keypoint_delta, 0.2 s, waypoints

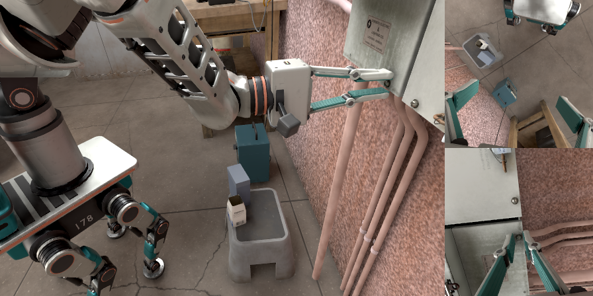R 237 200 417, 100 0 4, 0 100 -10, 18. L -240 144 982, 0 100 0, -74 0 67, 144. Camera 1129, -5 59 80, 100 9 0

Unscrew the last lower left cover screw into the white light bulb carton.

R500500500501505477499495523 L500500500500500500500500500
